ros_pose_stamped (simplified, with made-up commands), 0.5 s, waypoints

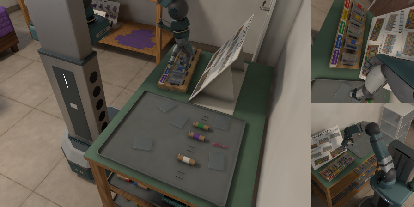R -36 -543 132, -56 8 -83, 69 -50 -52, 47, tips 15 4 124, 15 89 125, 6 44 74. Base. Camera -818 -815 694, 66 32 -68, 43 -90 0
pose: {position: {x: -0.0357, y: -0.5430, z: 0.1318}, orientation: {x: -0.834, y: -0.465, z: 0.235, w: 0.180}}
gripper: {position: 0.0472}
thumb: {thumb_x: 0.0148, thumb_y: 0.0043, thumb_z: 0.1243}
index: {index_x: 0.0149, index_y: 0.0892, index_z: 0.1254}
middle: {middle_x: 0.0063, middle_y: 0.0437, middle_z: 0.0743}
base: {forward: 0.0000, left: 0.0000, turn_left: 0.000}

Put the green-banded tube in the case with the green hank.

pose: {position: {x: -0.1052, y: -0.5961, z: 0.1159}, orientation: {x: -0.949, y: -0.221, z: 0.202, w: 0.101}}
thumb: {thumb_x: 0.0149, thumb_y: 0.0039, thumb_z: 0.1243}
middle: {middle_x: 0.0063, middle_y: 0.0434, middle_z: 0.0741}
base: {forward: 0.0001, left: 0.0000, turn_left: 0.000}
